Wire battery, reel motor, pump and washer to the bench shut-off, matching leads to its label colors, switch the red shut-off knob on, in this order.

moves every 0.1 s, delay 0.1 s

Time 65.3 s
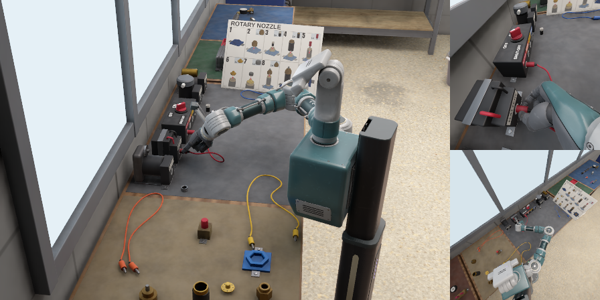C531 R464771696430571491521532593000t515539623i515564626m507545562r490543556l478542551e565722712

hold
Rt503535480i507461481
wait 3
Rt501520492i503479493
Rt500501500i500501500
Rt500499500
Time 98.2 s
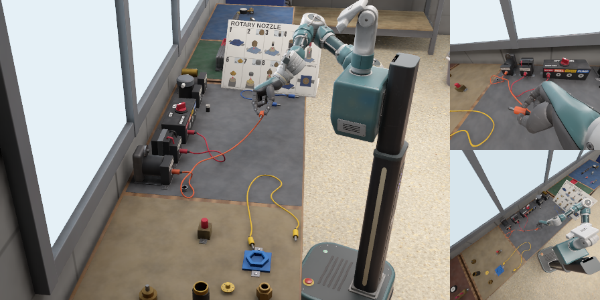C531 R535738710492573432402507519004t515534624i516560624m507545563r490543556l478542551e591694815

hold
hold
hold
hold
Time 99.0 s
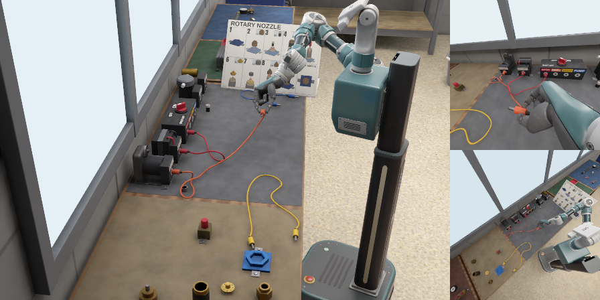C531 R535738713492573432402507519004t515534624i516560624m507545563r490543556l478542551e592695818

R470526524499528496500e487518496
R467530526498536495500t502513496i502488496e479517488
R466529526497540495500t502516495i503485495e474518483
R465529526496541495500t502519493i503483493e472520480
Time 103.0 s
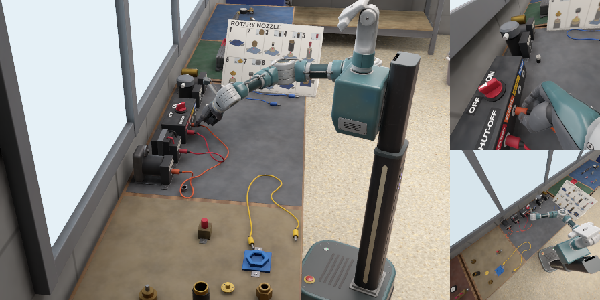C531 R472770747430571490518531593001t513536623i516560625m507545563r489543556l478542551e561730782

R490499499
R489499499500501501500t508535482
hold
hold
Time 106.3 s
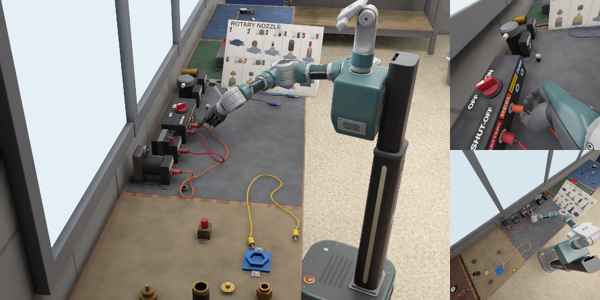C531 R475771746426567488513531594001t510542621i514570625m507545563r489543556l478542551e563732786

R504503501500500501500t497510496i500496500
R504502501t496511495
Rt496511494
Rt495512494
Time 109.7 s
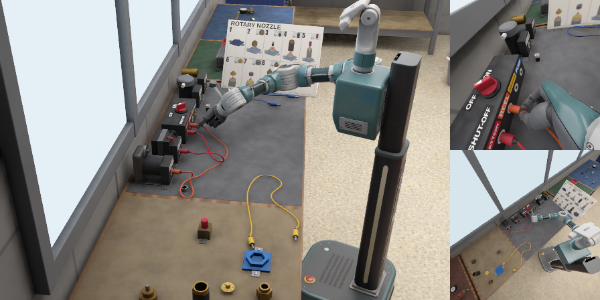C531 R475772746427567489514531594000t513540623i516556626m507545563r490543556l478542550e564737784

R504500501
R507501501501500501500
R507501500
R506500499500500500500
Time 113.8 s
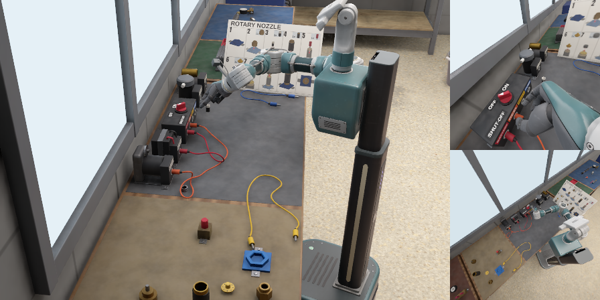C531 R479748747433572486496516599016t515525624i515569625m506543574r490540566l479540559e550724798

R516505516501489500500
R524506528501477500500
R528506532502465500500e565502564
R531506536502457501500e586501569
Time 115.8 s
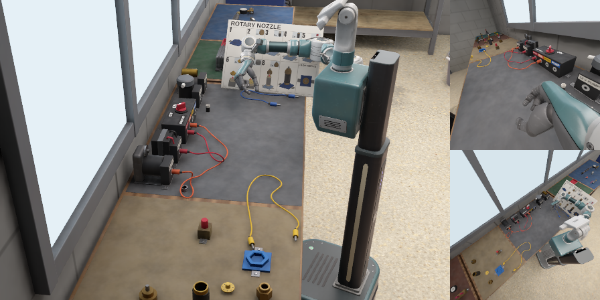C531 R532760803547573450426502432016t515525624i515569625m506543574r490540566l479540559e608727836

R528516519499461501500e472506492
R525517515500472500500e484505495
R519517510500485499500e495503498
R511512504e500502500
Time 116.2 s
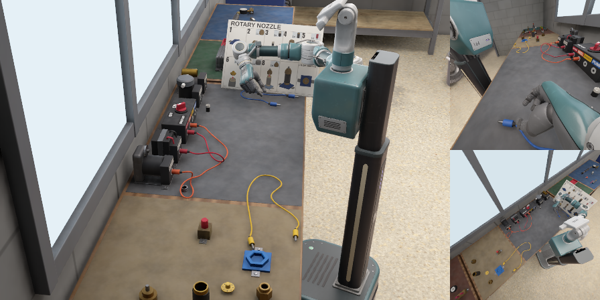C531 R543766811563573475464499407016t515525624i515569625m506543574r490540566l479540559e598729833

R505506501e500501500
Re500503499
hold
hold
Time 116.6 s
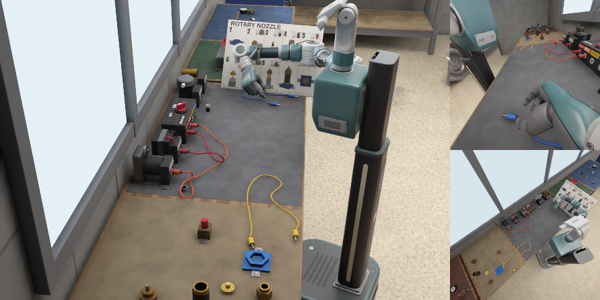C531 R544769812564573476466499406016t515525624i515569625m506543574r490540566l479540559e598730833

R507502497501499500500
R513504495
R517507494500497500500
R517509495500496500500
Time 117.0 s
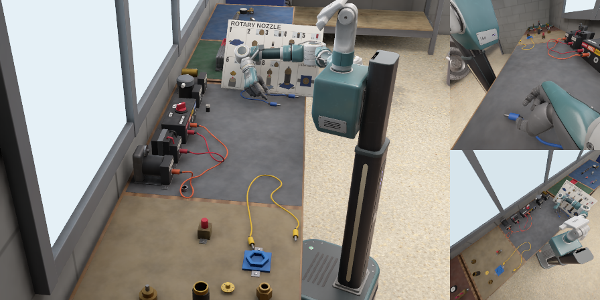C531 R547770811565573477467500406016t515525624i515569625m506543574r490540566l479540559e600730834

R514513495500496500500
R510516496
R506515497500499500500
R503513498
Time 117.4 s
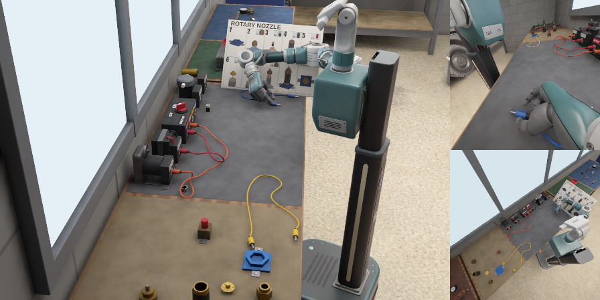C531 R552775810566573480471500404016t515525624i515569625m506543574r490540566l479540559e604732834

R501509499
R500506499
R500503499
hold
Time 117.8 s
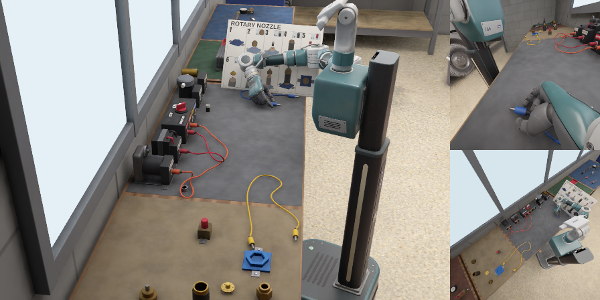C531 R553779810566573480472500404016t515525624i515569625m506543574r490540566l479540559e604734834

Ri500499500
Rt500506499i501494499m500500499r500500499l500500499
Rt500511498i501489498m500500497r500500497l500500497
R501500498t501519495i502482495
R501499498t502525491i504477491m500500497r500500497
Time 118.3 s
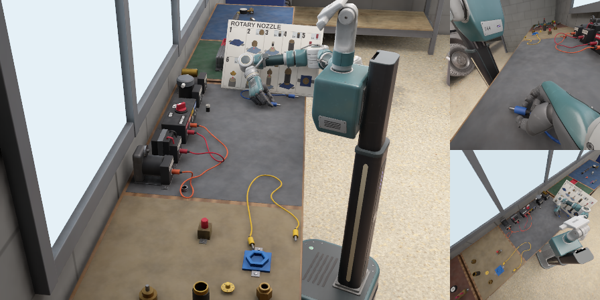C531 R553779810566573481472500404006t516531623i516562624m506543572r490540564l479540558e604734834

R501498498t501519493i503482493m500500497r500500497l501500498
Rt500510498i501489497m500500497r500500497l501501498
Rt500505499i499493498m500500497r500500497l501501498
Rt501506499m500500497r500500497l500500498
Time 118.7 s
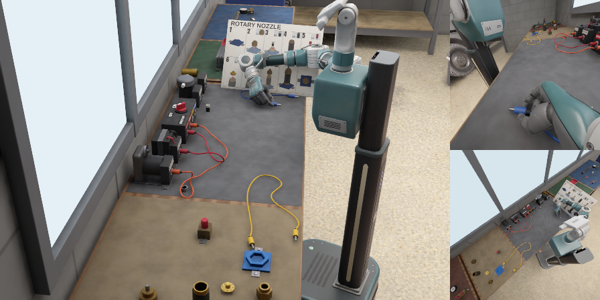C531 R553779810566573480472500404003t515534623i516560624m506543569r491540561l479540555e605734834

Rt502510497i501490497m500500497l500500498
Rm500500497r500501497l500500498
hold
Rm500501498l500501498
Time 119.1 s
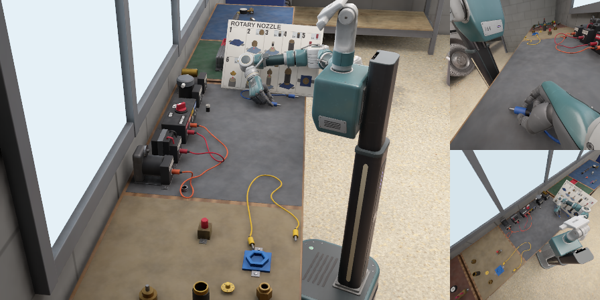C531 R553779810566573480472500404004t516533623i516560624m506543565r491540558l479540552e605734834

hold
R501497498m500501498r499501499
R500488498e501494501
R499475496e501489502
R494459491501504500500r500502499e502484503
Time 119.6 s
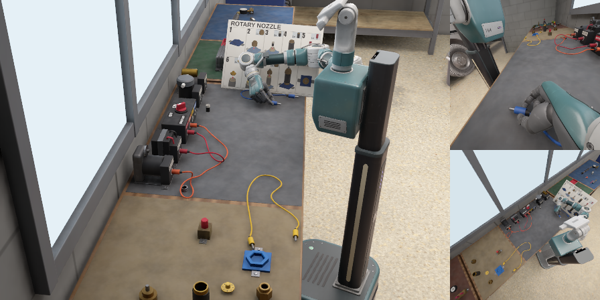C531 R553776810566573480472500404004t516533623i516560624m506545563r490541556l479541551e605733834

R489450484501510500500e503481504
R484451475502522499500e512482505
R481460468503533498500t501512496i502488496
R480470464504540497500t502515495i503486495
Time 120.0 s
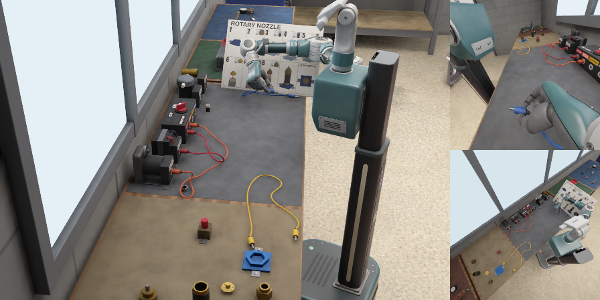C531 R548758802561573469453502412004t516533623i516560624m506545562r490543556l479541551e607726836

R480477462503543497500t502518494i503483494
R480484459503544497500t502520493i503480492
R479487458502544497500t502523491i503477490
R479490458502543496500t503525490i505475489
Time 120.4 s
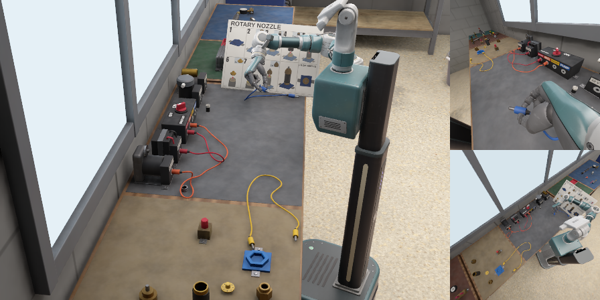C531 R539750787539573444413509451003t516534623i516560624m506545562r490543556l479541551e619722837

R478492459501542496500e515484500
R480494462501538497500t506526489i500474487e505482501
R481495466500534497500i504475488e495483500
R483497469500531497500
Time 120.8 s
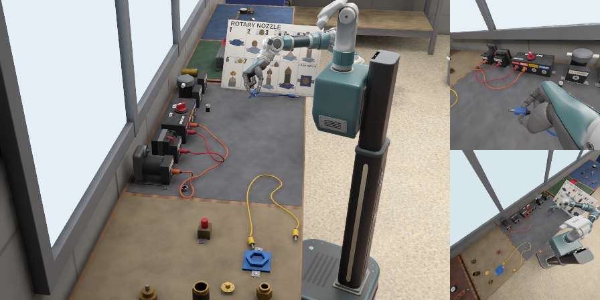C531 R530746771509573432401514503003t514534624i516559624m506545562r490543556l479541551e625717838

R481497471500530497500
R480498472499530498500t505524491i504478491l500501500e466497499
R478500473499532498500t503516495i502486495m500501500e452508496
R472503474498536497500t503511497i502490497e435512490
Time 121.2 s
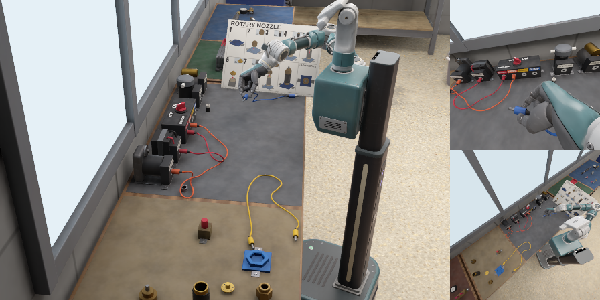C531 R521746760484572433411518541003t516534624i516560625m506545562r490543556l478542551e615713837

R466506477497540497500t503514495i502486495e423507482
R463514487497542498500t503517494i503483494e425505476
R465523500497544498500t503520492i503480492
R472530514496544498500t502523491i503478490
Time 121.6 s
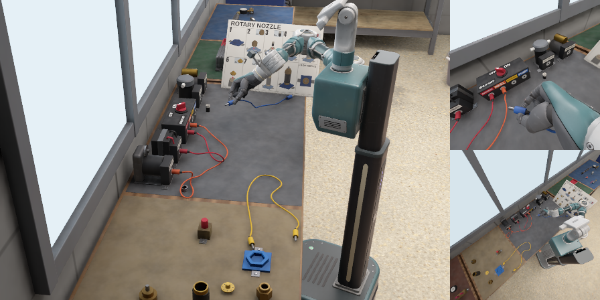C531 R507750753454571447445523580004t517534624i516560625m506545562r490543556l478542551e588716831

R478533523496544499500t503525490i504475489e463520477
R479536530496541499500t503526489i505474488e474523481
R476535532497535500500e483536483
R473530531498524500500t502523491i504477490e492538487
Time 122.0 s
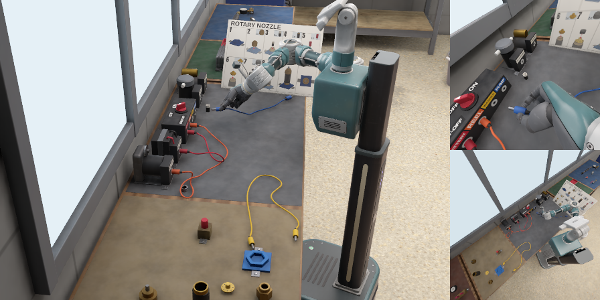C531 R496763764432570476497530595003t517535624i516560625m506545562r490543556l478542551e572723821

R472523526499513500500t502524490i504475489e497523493
R476513517t502526489i505474488
R482506508
R491501502
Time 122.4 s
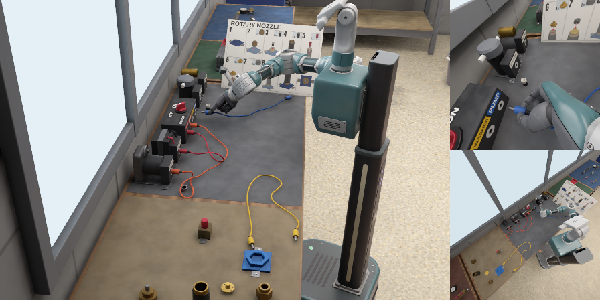C531 R486771774429569487513531594003t517535624i516560625m506545562r490543556l478542551e569733817

Rt502519493i503481492
Rt501510497i502489496
hold
hold
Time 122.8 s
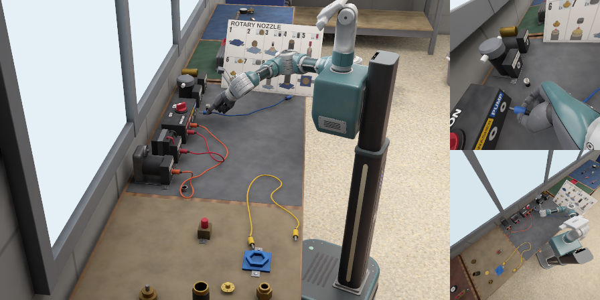C531 R484771774429569487513531594004t517534624i516560625m506545562r490543556l478542551e569733817

R497501498500501500500i501488496
R493501498500503500500
R492501499
R492500500
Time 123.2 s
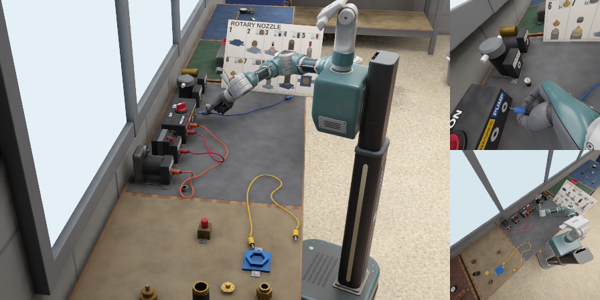C531 R483771774429569488514531594004t516534624i516560625m506545562r490543556l478542551e568734816

R493499500
R493499499
R494498499
R494498499
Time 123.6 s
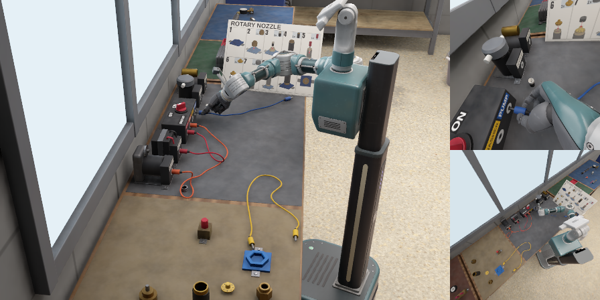C531 R479772774429569488515531594004t516534624i516560625m506545562r490543556l478542551e566734814

R496498499500501500500
Rt501512496i502487495
Rt502515495i503484494
Rt502518494i503481493
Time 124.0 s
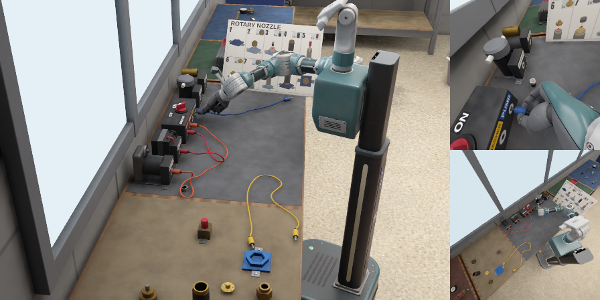C531 R478771775429569489516531594004t516534624i516560625m506545562r490543556l478542551e565734813

Rt503521492i504479491
R498499499t504531485i506469484
R496499499t505535482i507465480
R494498499t505535482i507464480
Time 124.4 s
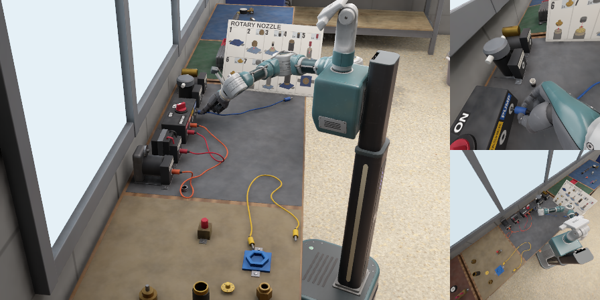C531 R478771775429570489516531594003t515535623i516560625m506545562r490543556l478542551e565734813

R493499499
R492499499500501500500
R492499498
R493499498
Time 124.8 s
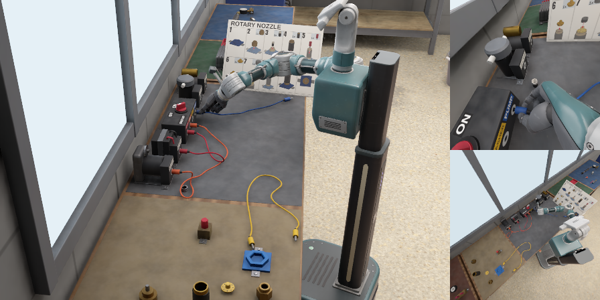C531 R476771775429570490517531593002t514536623i516561625m506545562r490543556l478542551e564734812

R493498499
R491498499500501500500
R490498498
R490499498501501501500
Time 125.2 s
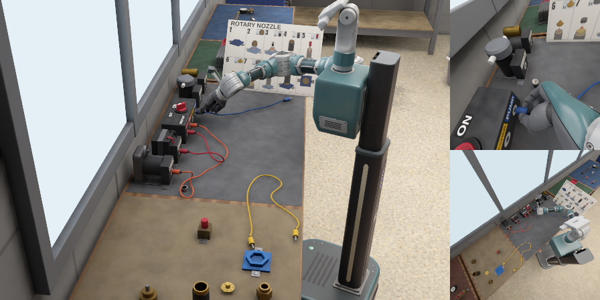C531 R476771775430571490519531593002t512537623i515561625m506545562r490543556l478542551e563734811

hold
hold
R488499498500501501500
R486499497500502501500
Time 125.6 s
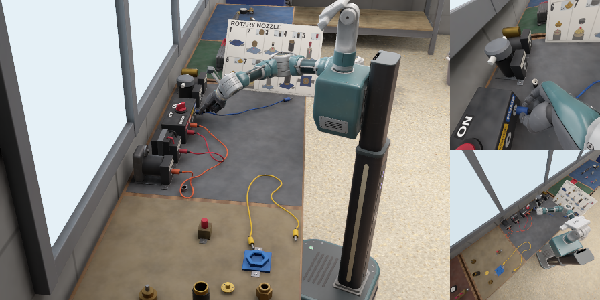C531 R476771775430571492520530593001t512537623i515561625m507545562r490543556l478542551e562734810

hold
hold
hold
R486499497499500501500e495495496
R484498496
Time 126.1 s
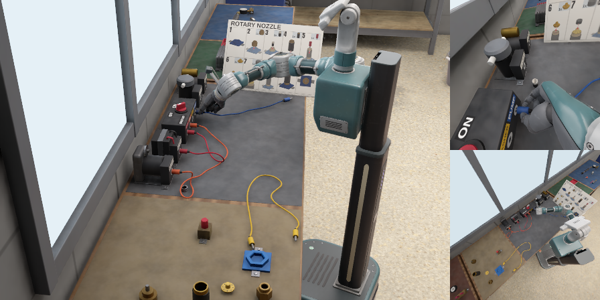C531 R475771775430572494523530593000t510539622i515563625m507545562r490543556l478542551e561734809

R484498496500500501500
hold
hold
Rt510528485
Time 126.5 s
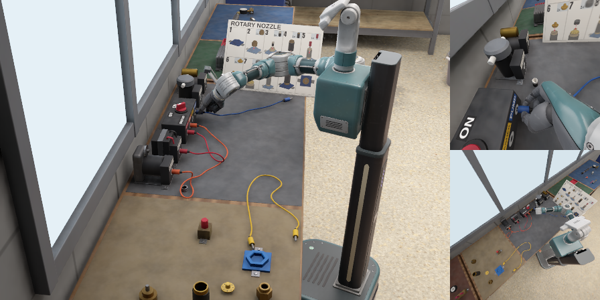C531 R475770774432573495525530592000t510541621i515565625m506545562r490543556l478542551e559732807

hold
R486499496
R485497494
R485497492
hold
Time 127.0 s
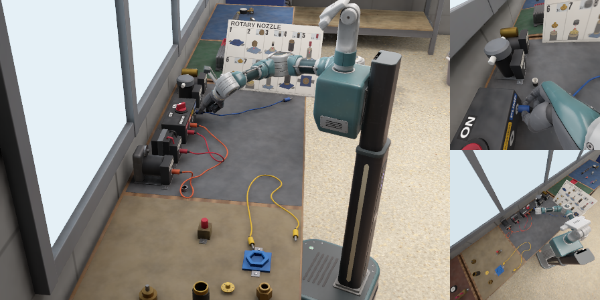C531 R474770774432573496526530592000t509543620i515567626m506545562r490543556l478542551e559732807

hold
hold
R486497493
R486496490
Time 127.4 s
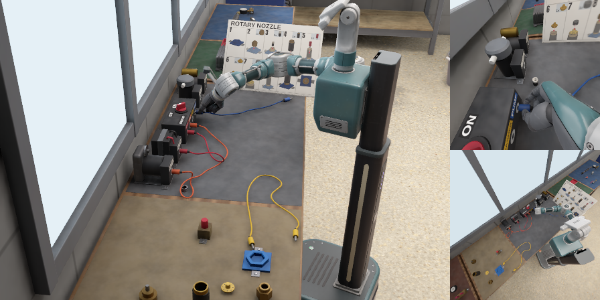C531 R474770773432573496526530592000t510546620i514570626m506545562r490543556l478542551e558732806

R486496490
Rt508521488
Ri510450478
Rt506518489
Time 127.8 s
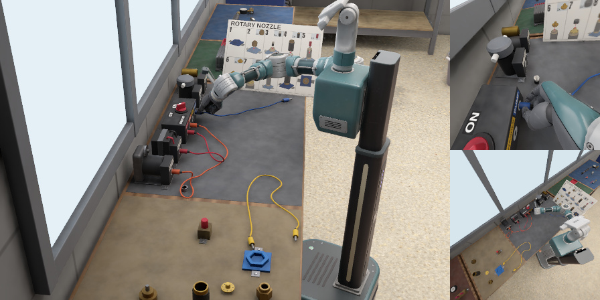C531 R473770772432573496526530592000t513551618i514575626m506545562r490543556l478542551e557732805

Rt506517490i510449478
R492495496
R497498500500495504500
R502500504500493504500
R506503508500492504500t506518489
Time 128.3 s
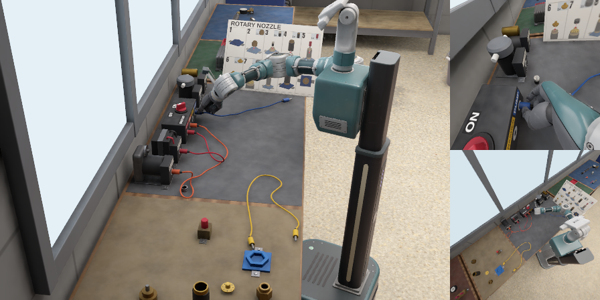C531 R473770772431572495525530592000t513550618i514574626m506545562r490543556l478542551e558733806

R507504508500493503500
R505503506t504523486e513507511
hold
hold
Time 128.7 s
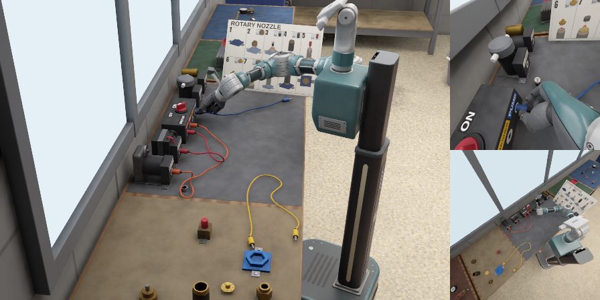C531 R475771774429570489516531594000t517542621i515566625m506545562r490543556l478542551e563734811

hold
R502501501
Rt503530484i508460480
hold
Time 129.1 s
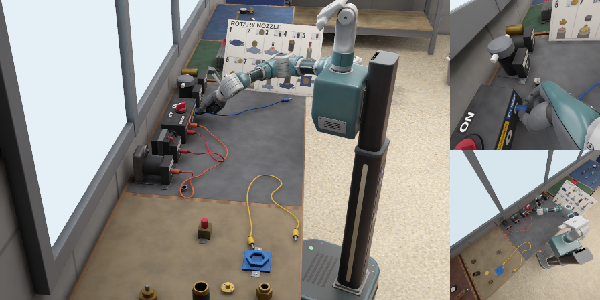C531 R475771774429569488516531594000t517540622i515564625m506545562r490543556l478542551e564735812

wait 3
Rt501517493i503479493
R501501501t500501500i500501500
Rt500499500
R502499501t500499500i500502500
R507492502t500499499i500502499
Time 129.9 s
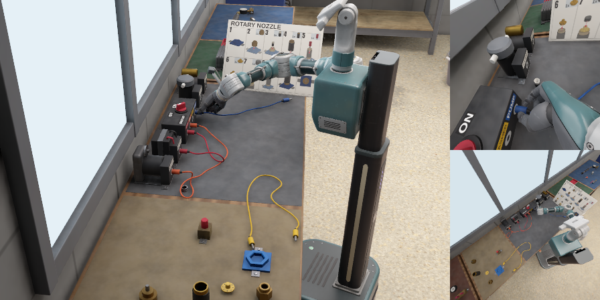C531 R475771775429570489516531594004t517536623i515565626m506545562r490543556l478542551e564735812

R515481502501499500500t500499499i500503500
R525466501504496500500t499492500i500504500m500499504r500498504l500498503
R532457498507491499500t499491501i500502500m500499506l500499503e514476517
R533456494510487499500t499492502r500498507l501498506e514474516
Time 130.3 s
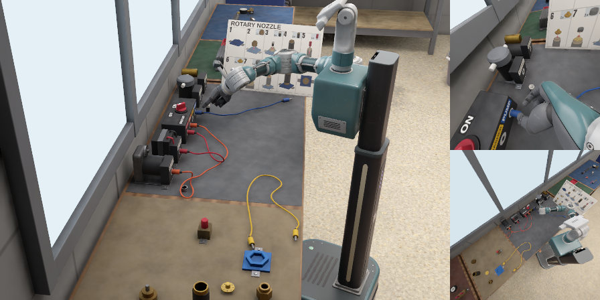C531 R482762776429570489513528595010t516532623i515569626m506545564r490542557l478541552e567732815

R530462491511486499500t499496501m500499504r500499505l500499504e513475514
R523473490508490500500m500500503r500500504l500500503e509483509
R515483492505494500500r500500502l500500502
R507492494t500499500m500500502r500500502
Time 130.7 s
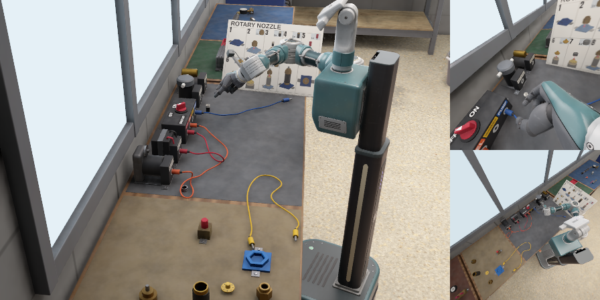C531 R493749773432572486497516599015t515526624i515569625m507544570r490541563l478540557e572723821

Rm500500502r500500502
Rm500500502l500500501
Rm500500502r500500501
Rm500500502
Rl501499501 B498504500
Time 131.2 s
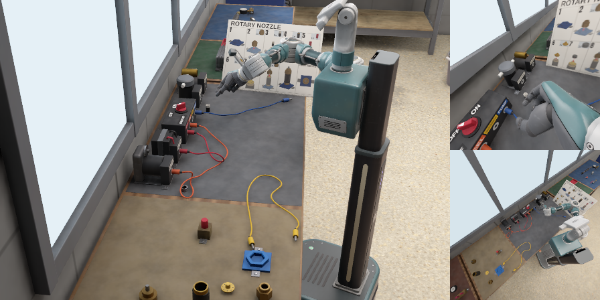C531 R494748773432572486496515599016t515526624i515569625m507544572r490541566l478540559e572721821

Rm500500502 B494516500
B488531500
B483545500
B481549500
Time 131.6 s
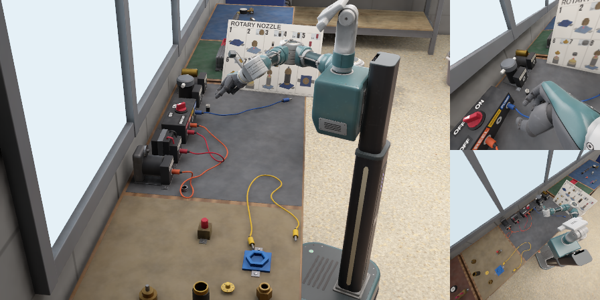C531 R493748765432572486496516599016t515526624i515569625m507544574r490540566l479539559e571721815

B483545500
R501500502 B488531500
hold
hold
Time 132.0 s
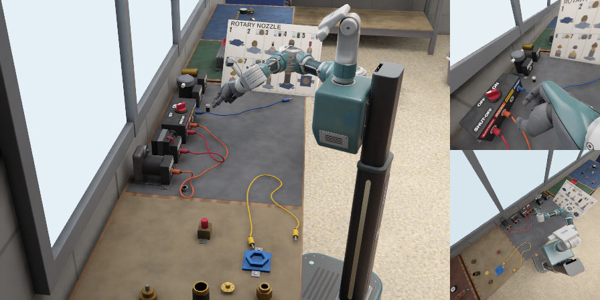C531 R491747746432572487496515599016t515525624i515569625m507544574r490540566l479539559e569722796

hold
hold
hold
hold
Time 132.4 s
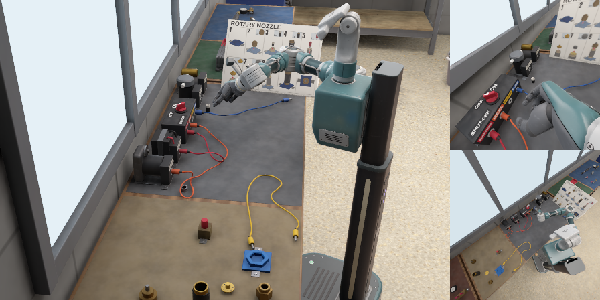C531 R491748749432572486496516599016t515525624i515569625m507544574r490540566l479539559e569722797

hold
hold
hold
hold
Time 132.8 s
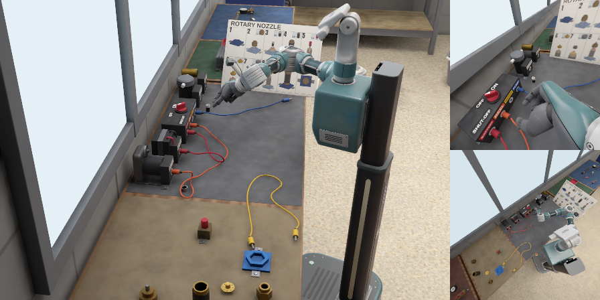C531 R491748748432572486496515599016t515525624i515569625m507544574r490540566l479539559e569721797

R502500500500499500500
R508502506500495500500
R515504515500488499500
R522505523501474498500
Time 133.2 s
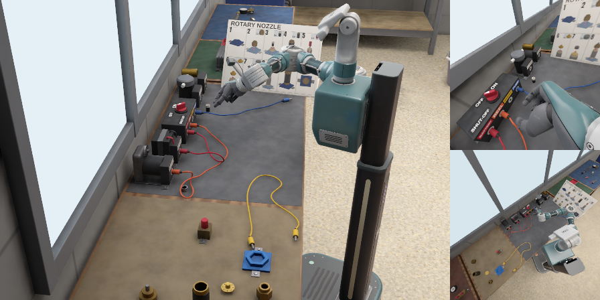C531 R493748750433572483492515598016t515525624i515569625m507544574r490540566l479539559e571722798

R525505527502462498500e588498537
R526504529502455498500e595495529
R525504527502453498500e587484518
R522503524502458499500e569481509
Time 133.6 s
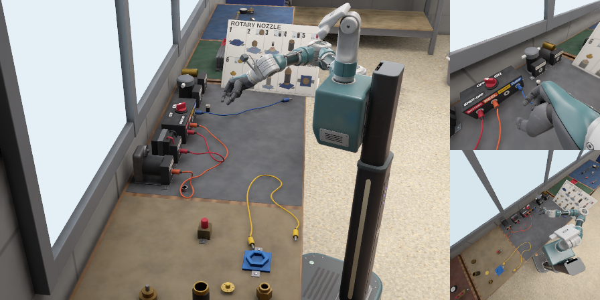C531 R503751760452575455445514583016t515525624i515569625m507544574r490540566l479539559e600721811

R518500522501464501500e548484503
R517500520501468501500e532493500
R517502520502468500500
R518502520502468501500
